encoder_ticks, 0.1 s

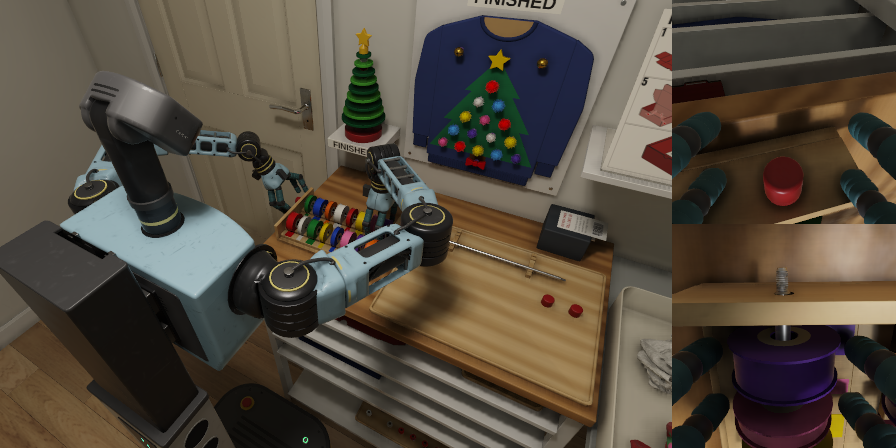R joints 88 33 -93 78 -91 85 43, 553 -165 46, 0 1 -100, -100 -3 0, 66, tips 19 -41 131, 19 41 131, -19 41 131, -19 -41 131. L joints 92 48 -105 98 -84 48 45, 545 125 39, 25 -41 -88, 97 3 26, 69, tips 19 43 131, 19 -42 131, -19 -43 132, -19 43 131. Torso joints 636. Base. Camera -219 -510 802, 63 40 -66, 51 -86 -4
3045,2422,991,2933,1012,3016,2542,66,19,-41,131,19,41,131,-19,41,131,-19,-41,131,3096,2595,854,3160,1087,2595,2560,69,19,43,131,19,-42,131,-19,-43,132,-19,43,131,636,0,0,2048

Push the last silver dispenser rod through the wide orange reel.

3054,2425,995,2940,1017,3026,2545,67,19,-41,131,19,41,131,-19,41,131,-19,-41,131,3105,2607,857,3171,1091,2605,2559,70,19,43,131,19,-43,131,-19,-43,132,-19,43,131,636,0,0,2048
